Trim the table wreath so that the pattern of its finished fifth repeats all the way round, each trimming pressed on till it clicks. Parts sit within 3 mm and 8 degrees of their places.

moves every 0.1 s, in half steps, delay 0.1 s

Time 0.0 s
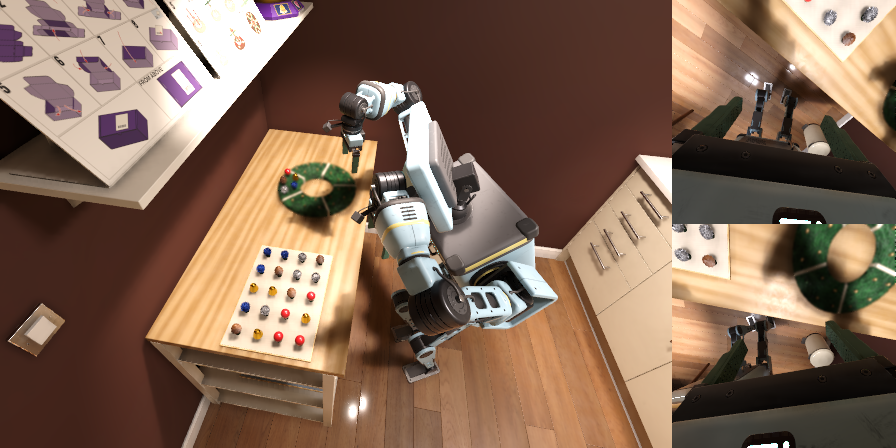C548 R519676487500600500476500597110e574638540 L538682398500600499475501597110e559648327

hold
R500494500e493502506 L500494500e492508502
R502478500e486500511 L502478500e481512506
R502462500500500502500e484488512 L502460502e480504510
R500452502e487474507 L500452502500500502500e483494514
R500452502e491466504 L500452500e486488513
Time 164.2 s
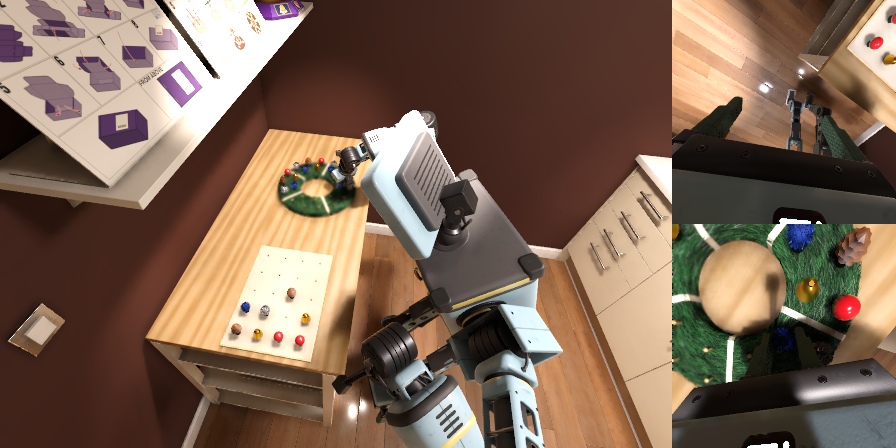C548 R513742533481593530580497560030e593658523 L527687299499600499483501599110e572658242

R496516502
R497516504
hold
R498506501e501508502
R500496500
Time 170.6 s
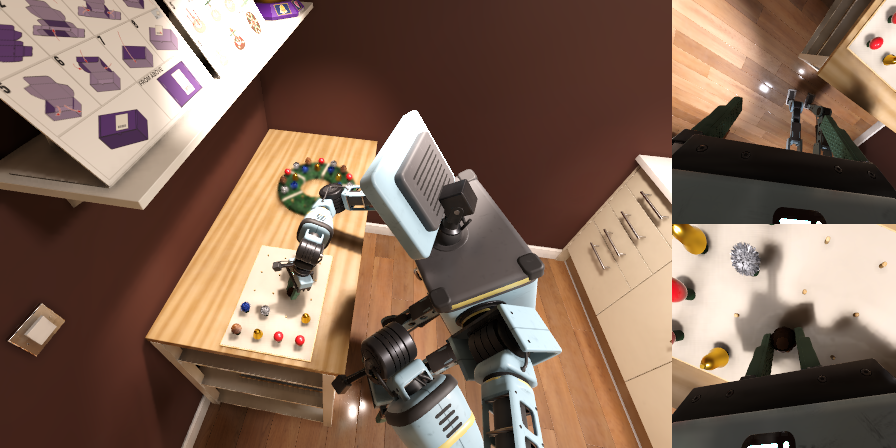C548 R469748393469594486457500590030e506707474 L526687299499600499483501599110e572658242

R506412517500506500500
R510420538500510500500
R514440556500516500500
R518464578500522500500
R524484595500528500500
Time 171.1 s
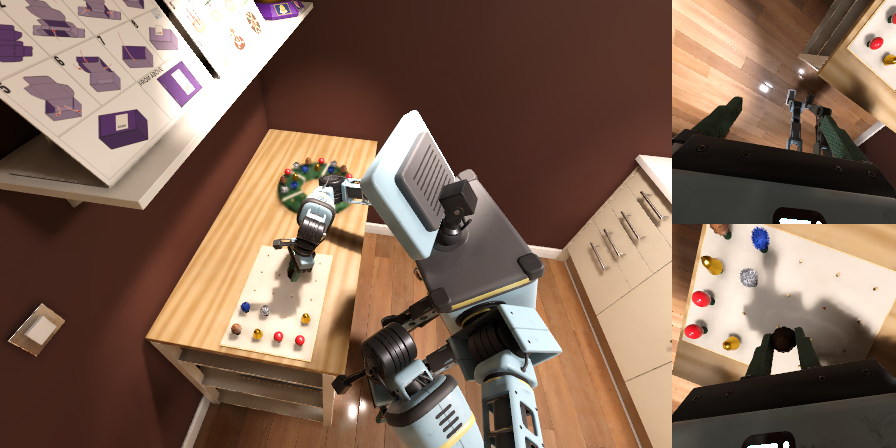C548 R471728400468594488464500593030e505698479 L526687299499600499483501599110e572658242

R526496603499530498500
R529502604499530498500
R531502608500532500500
R532502607502532499500
R533500604502532499500
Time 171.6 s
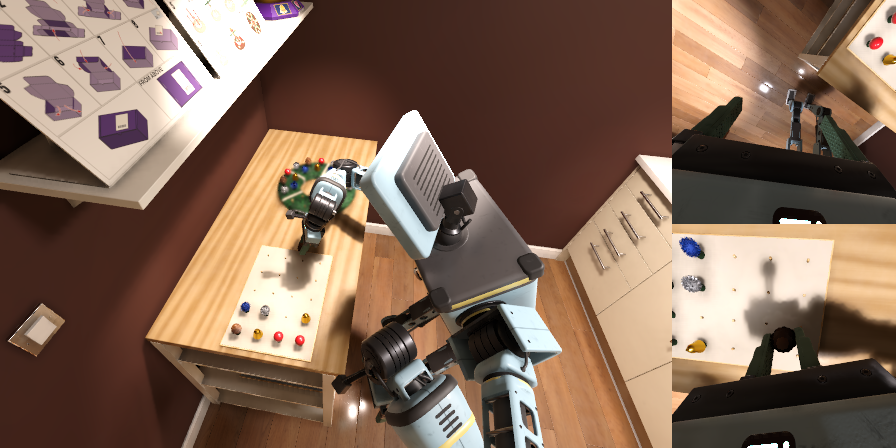C548 R478726428465594497491500600030e519694500 L526687299499600499483501599110e572658242

R533500604500532500500
R536502605499532498500
R540502603499532498500
R541500602500532500500
R543500601500530500500
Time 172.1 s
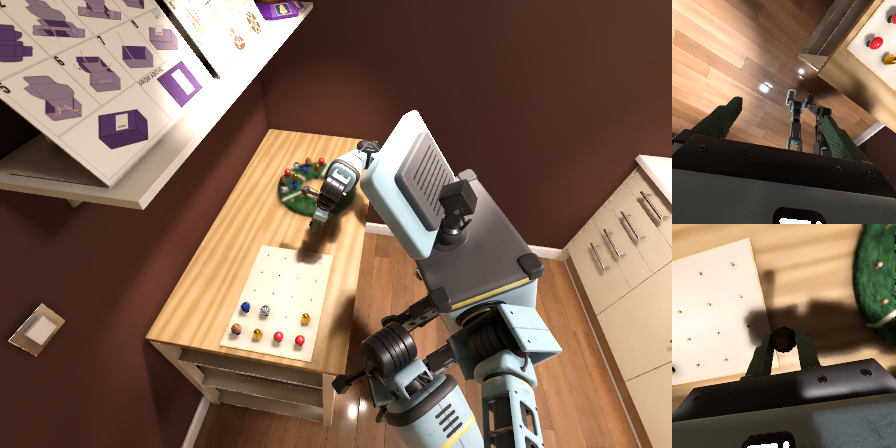C548 R488726456467594507521500598030e543685518 L526687299499600499483501599110e572658242

R545500600500532500500
R548502601500532500500
R549502601499532498500e613434507
R550500598499532498500e606442497
R550500598500532500500e602448490
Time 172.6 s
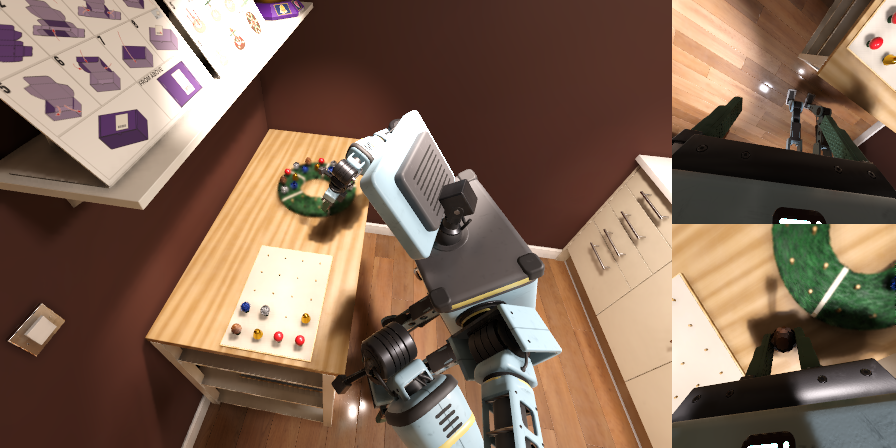C548 R500726483470594517548500588030e573667526 L526687299499600499483501599110e572658242

R552502597500530500500e594454483
R554504596500530500500e585462478
R552506592500530500500e573470475
R544520576500526500500e551480482
R533536557500520500500e526492489
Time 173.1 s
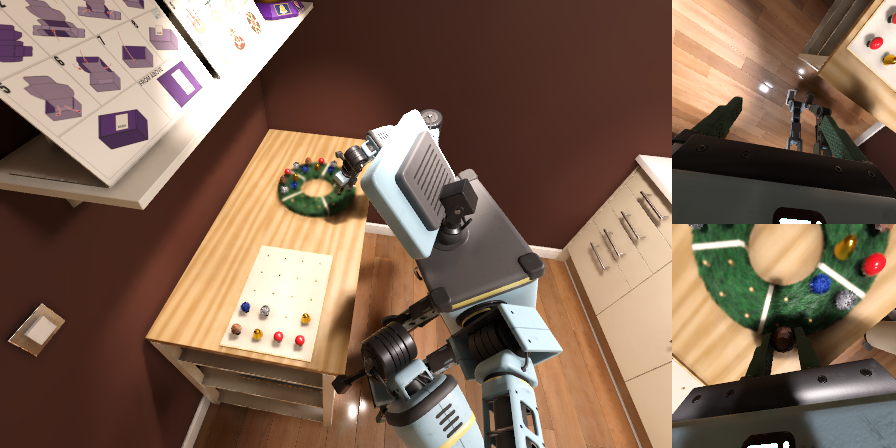C548 R514726510476594524571500570030e598655521 L527687299499600499483501599110e572658242

R520544537500512500500e505502497
R511542517500506500500
R503526505
hold
R499500498
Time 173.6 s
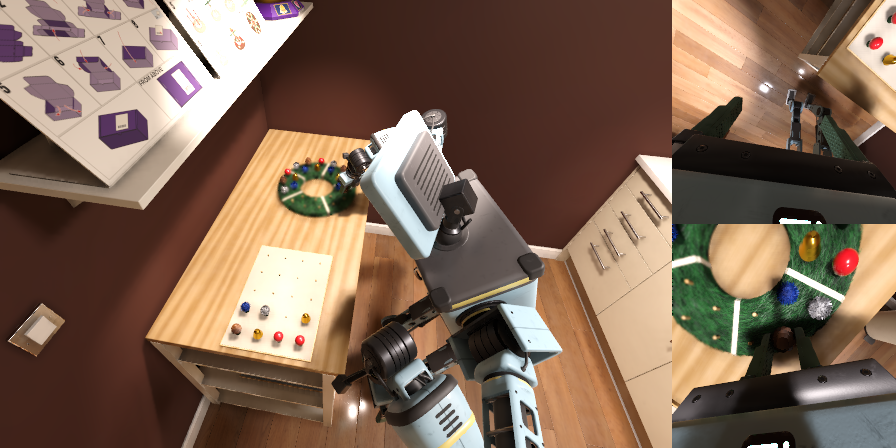C548 R519736519478594527578501562030e601655520 L526687299499600499483501599110e572658242

hold
hold
hold
R498512501503500496500
R498524501506500495500
R498528501
